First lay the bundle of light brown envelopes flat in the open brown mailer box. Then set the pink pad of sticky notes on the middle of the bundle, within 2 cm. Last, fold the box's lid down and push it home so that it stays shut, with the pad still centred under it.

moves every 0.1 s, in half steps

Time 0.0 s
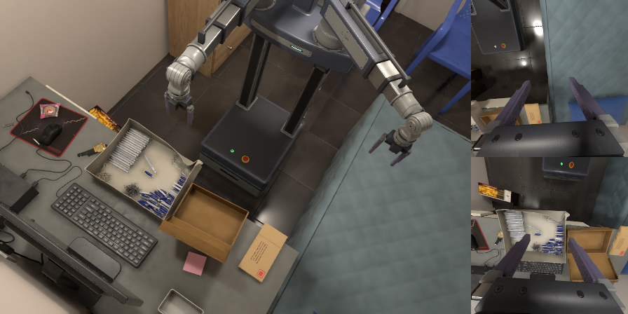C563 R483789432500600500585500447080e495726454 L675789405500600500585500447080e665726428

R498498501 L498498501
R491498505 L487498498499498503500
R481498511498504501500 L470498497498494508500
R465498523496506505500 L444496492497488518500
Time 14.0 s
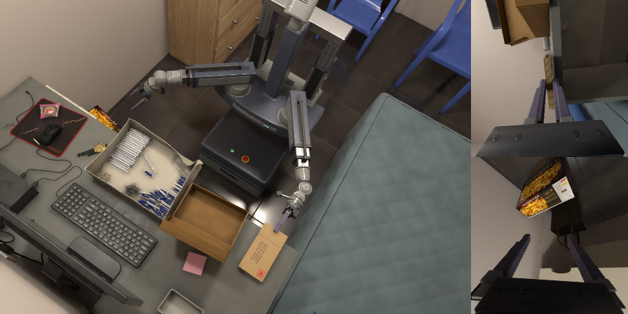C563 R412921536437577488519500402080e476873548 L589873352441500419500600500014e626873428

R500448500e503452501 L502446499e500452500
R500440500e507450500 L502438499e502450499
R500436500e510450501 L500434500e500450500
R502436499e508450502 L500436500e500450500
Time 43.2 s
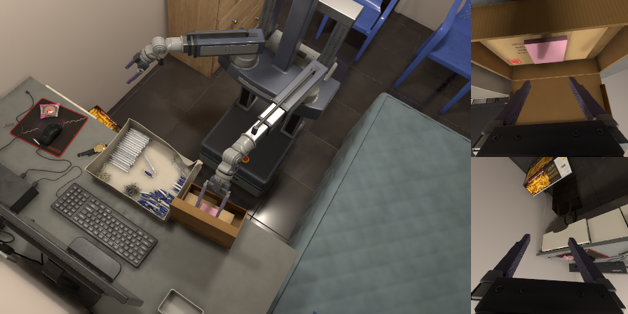C563 R412863536436576488519500402080e477815548 L515854365467562429590500457080e552815429

R500470500e493466500 L502472499e497466495
hold
hold
hold
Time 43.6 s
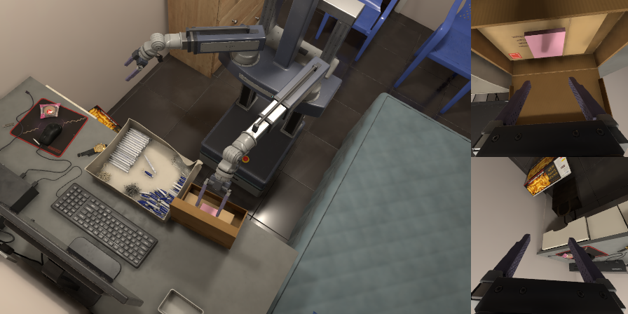C563 R412859536437577488519500402080e476811548 L515851365467564430590500457080e552811428

hold
L519500493502504503496
L538502486506510506488
L564504474509518511500
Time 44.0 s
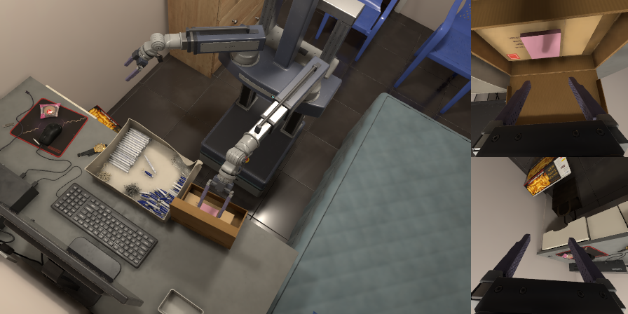C563 R412860536437577488519500402080e476811548 L517851364465564431590501456080e556811426

R502498499 L577504466513524513479
L590502456514530515500
L591498453515532517488
L589494449517532520500
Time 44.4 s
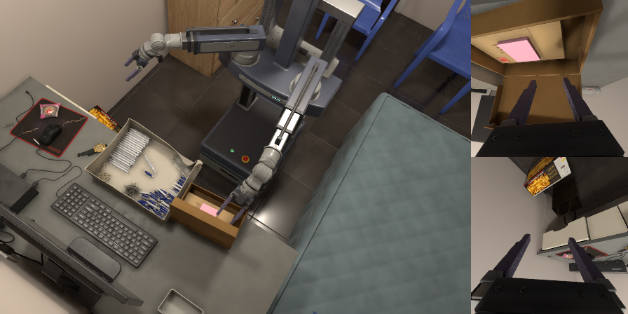C563 R412859536437577488519500402080e476811548 L535852356447565446579515440051e579811412

L583490448518530522491
L579484441518530522500
L574480433518530522490
L564476427519528524500
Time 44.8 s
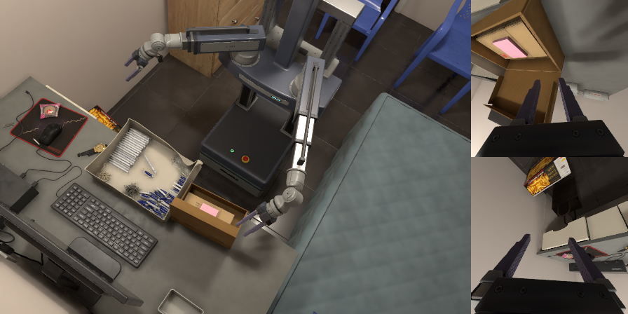C563 R412859535437577488519500402080e476811548 L549850346430562464564531430038e601811390

L547470427519528524489
L520464437519526524500
L493458446518526526487
L466452451518526526500
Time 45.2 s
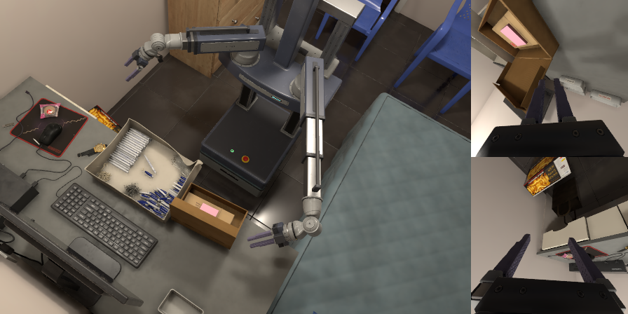C563 R413859535437577488519500402080e476811548 L556843332415551488541552425014e612811364

L449446449516526527487
L430444446516524527500
L420446452515520526500
L408462483510514517500
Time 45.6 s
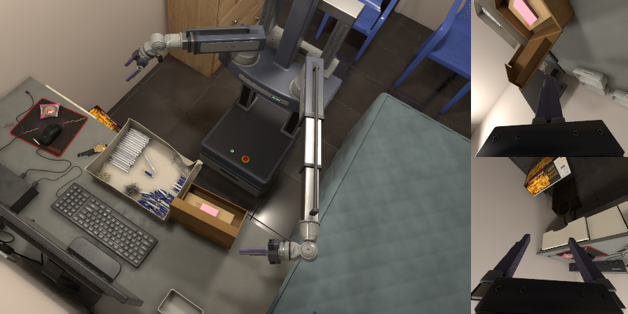C563 R413859535437577488519500402080e476811548 L544833322407535508518565426000e605811342

L406480521
L434488549500500504500
L471486557500498507500
L509486562
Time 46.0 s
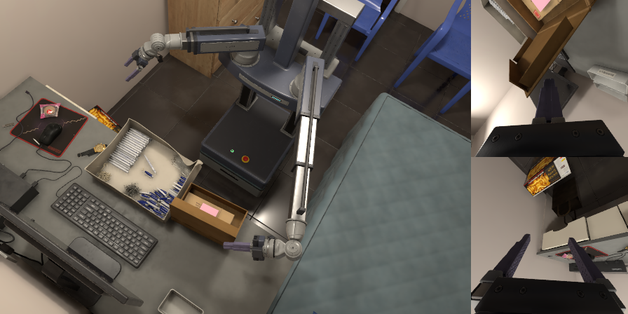C563 R412859535437577488519500402080e476811548 L531830328405530511513567427000e595811346

L527492572
L540502583499500498500
L543510591499500494500
L544526593499500487500
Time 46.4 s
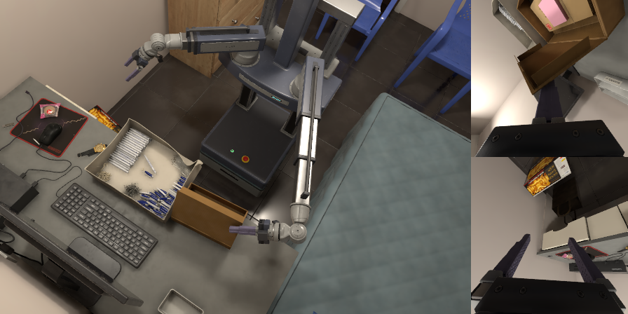C563 R412859535437577488519500402080e476811548 L537831344405530510514567427000e600811362

L541542588498500478500
L529558583497502472500
L515566575496502465500
L500566563496500465500
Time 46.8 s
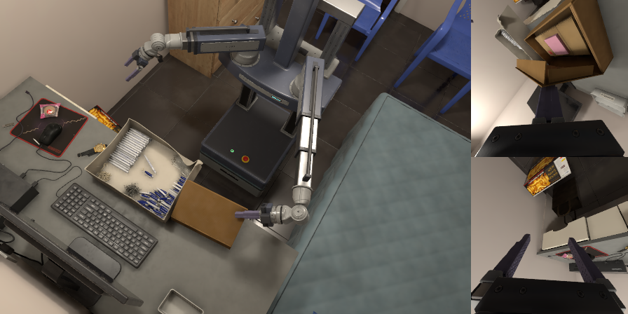C563 R413859535437577488519500402080e476811548 L543840360412546510524562426000e602811378

L494560548497500467500
L491552536496500470500
L492548526497500472500
L493542520497500476500
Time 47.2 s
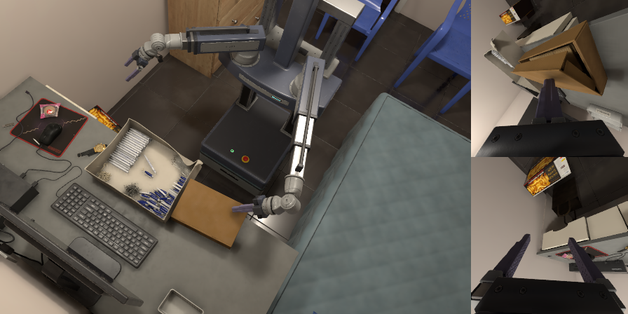C563 R412859535437577488519500402080e476811548 L541851368424564508537554424000e595811387

L497534514498500478500
L499530510498500480500
L499526505499500482500
L499520503499500487500
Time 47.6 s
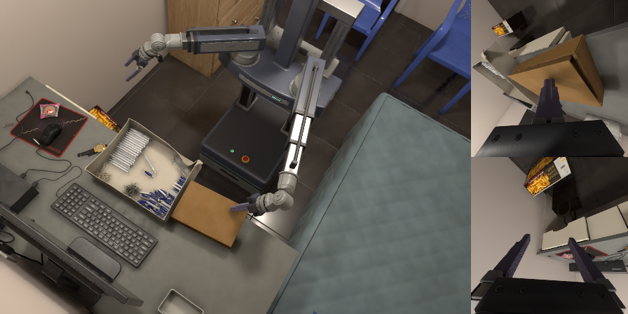C563 R412859535437577488519500402080e476811548 L541858370433574507544547424000e589811390

L499514503498500489500
L501512502499500491500
L501510502499500491500
L502512499499500491500
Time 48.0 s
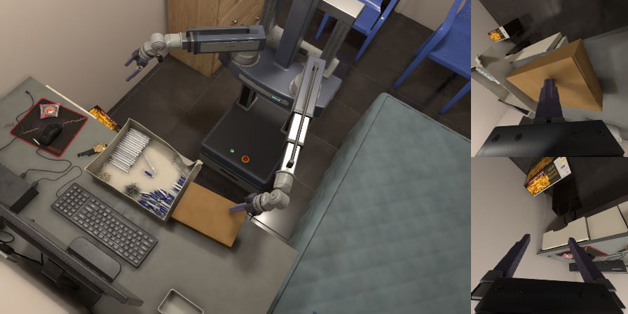C563 R412859535437577488519500402080e476811548 L541861371439579507547544424000e587811390

L500510500498500492500
hold
L500504500
hold
hold
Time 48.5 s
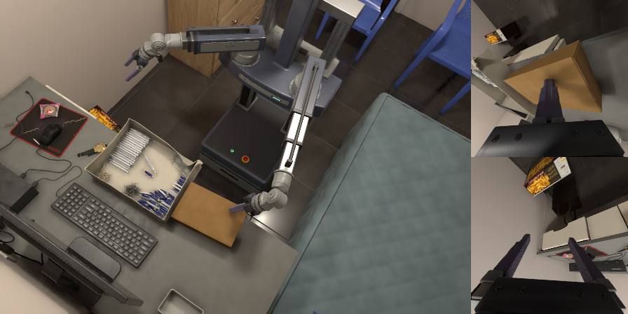C563 R413859536437577488519500402080e476811548 L541862371441581506549541423000e585811390

L500492500501500506515
L500480500504500514536
L501464502504500526500
L505450501503500533540
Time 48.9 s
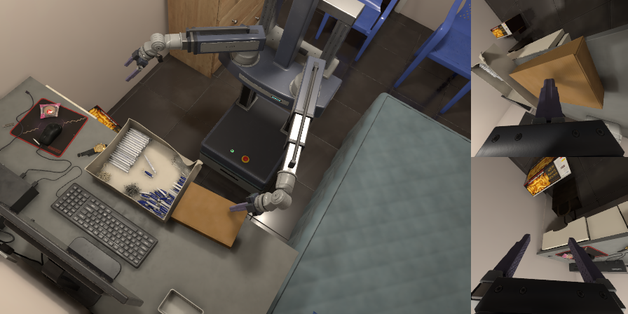C563 R412860535437577488519500402080e476811548 L541857371432573507543548424000e589811390

L514440503504500537540
L521436504505502539540
L530432508505502539540
L538430510505500536540
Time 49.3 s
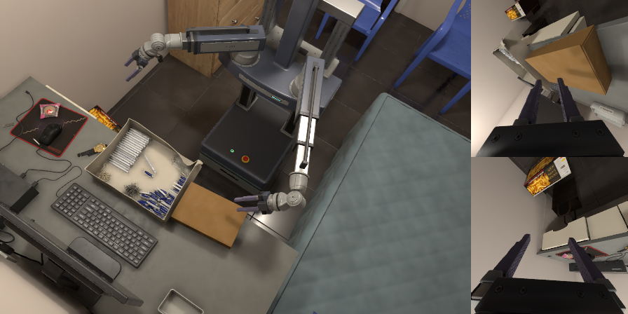C563 R412859535437577488519500402080e476811548 L544847371418556510531558425032e601811390

L542434512504500535540
L540440513504500530539
L534454510503500524500
L526468508502500515500
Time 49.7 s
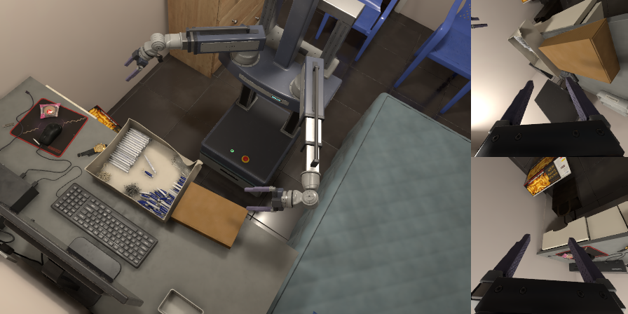C563 R413859535437577488519500402080e476811548 L553835374408537510518565427072e612811392

L512482504
hold
hold
L500498500500500500500
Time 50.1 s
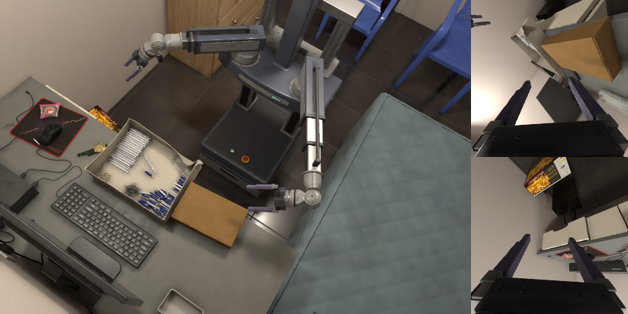C563 R413859535437577488519500402080e476811548 L554833374407535511517566427080e614811393

hold
hold
hold
hold
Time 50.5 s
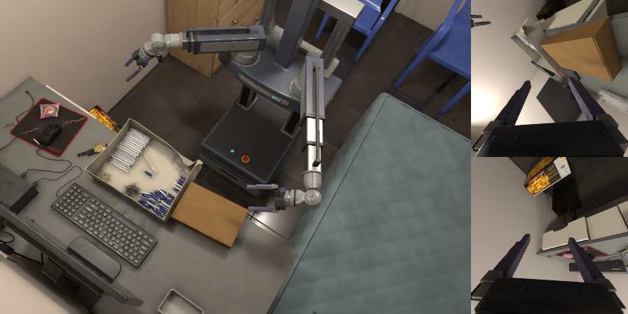C563 R413859535437577488519500402080e476811548 L554833374407535511517566427080e614811393

done
